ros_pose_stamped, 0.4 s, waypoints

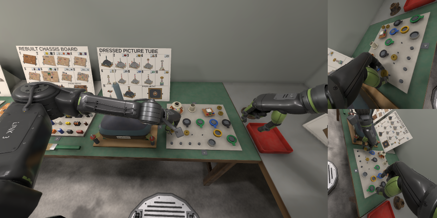R 350 -286 196, 1 -1 -100, 71 71 0, 21, tips 15 22 125, 15 72 126, 6 43 74, -10 41 66, -22 39 60. L 420 -27 46, 1 0 -100, -77 64 -1, 10, tips 15 -28 124, 15 -62 125, 6 -44 68, -10 -40 59, -21 -41 54. Base. Head 2 47. Camera 101 1 525, 68 2 -73, 3 -100 0
right_pose: {position: {x: 0.3496, y: -0.2861, z: 0.1960}, orientation: {x: 0.382, y: 0.924, z: -0.001, w: 0.006}}
right_gripper: {position: 0.0208}
right_thumb: {thumb_x: 0.0152, thumb_y: 0.0217, thumb_z: 0.1247}
right_index: {index_x: 0.0153, index_y: 0.0719, index_z: 0.1258}
right_middle: {middle_x: 0.0060, middle_y: 0.0430, middle_z: 0.0742}
right_ring: {ring_x: -0.0096, ring_y: 0.0406, ring_z: 0.0663}
right_little: {little_x: -0.0217, little_y: 0.0393, little_z: 0.0596}
left_pose: {position: {x: 0.4203, y: -0.0274, z: 0.0456}, orientation: {x: -0.423, y: 0.906, z: -0.002, w: 0.005}}
left_gripper: {position: 0.0102}
left_thumb: {thumb_x: 0.0149, thumb_y: -0.0279, thumb_z: 0.1243}
left_index: {index_x: 0.0153, index_y: -0.0623, index_z: 0.1252}
left_middle: {middle_x: 0.0065, middle_y: -0.0439, middle_z: 0.0676}
left_ring: {ring_x: -0.0096, ring_y: -0.0403, ring_z: 0.0594}
left_little: {little_x: -0.0209, little_y: -0.0407, little_z: 0.0541}
base: {forward: 0.0000, left: 0.0000, turn_left: 0.000}
head: {pan: 0.031, tilt: 0.821}

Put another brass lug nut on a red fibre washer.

right_pose: {position: {x: 0.3494, y: -0.2860, z: 0.1959}, orientation: {x: 0.382, y: 0.924, z: 0.000, w: 0.006}}
right_gripper: {position: 0.0207}
right_thumb: {thumb_x: 0.0153, thumb_y: 0.0216, thumb_z: 0.1247}
right_index: {index_x: 0.0152, index_y: 0.0716, index_z: 0.1258}
right_middle: {middle_x: 0.0060, middle_y: 0.0430, middle_z: 0.0740}
right_ring: {ring_x: -0.0096, ring_y: 0.0406, ring_z: 0.0664}
right_little: {little_x: -0.0214, little_y: 0.0395, little_z: 0.0590}
left_pose: {position: {x: 0.3880, y: 0.0080, z: 0.1120}, orientation: {x: -0.423, y: 0.906, z: 0.000, w: 0.004}}
left_gripper: {position: 0.0000}
left_thumb: {thumb_x: 0.0167, thumb_y: -0.0430, thumb_z: 0.1203}
left_index: {index_x: 0.0174, index_y: -0.0486, index_z: 0.1205}
left_middle: {middle_x: 0.0065, middle_y: -0.0439, middle_z: 0.0632}
left_ring: {ring_x: -0.0096, ring_y: -0.0413, ring_z: 0.0564}
left_little: {little_x: -0.0213, little_y: -0.0415, little_z: 0.0511}
base: {forward: -0.0002, left: 0.0001, turn_left: 0.000}
